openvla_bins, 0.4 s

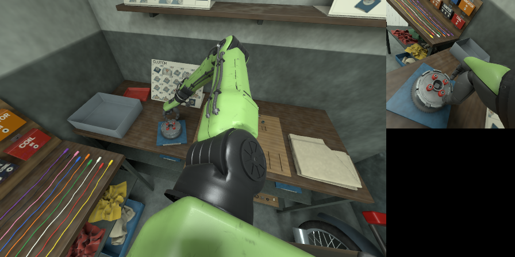R -132 -66 786, -1 63 78, -100 5 -6, 30, tips 15 16 124, 15 78 125, 6 44 74, -10 40 66. Base. Head -66 52. Camera 706, 0 -61 -79

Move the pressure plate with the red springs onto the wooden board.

122 142 122 133 120 115 80 128 128 128 128 128 128 128 128 128 128 128 128 128 128 128 128 128
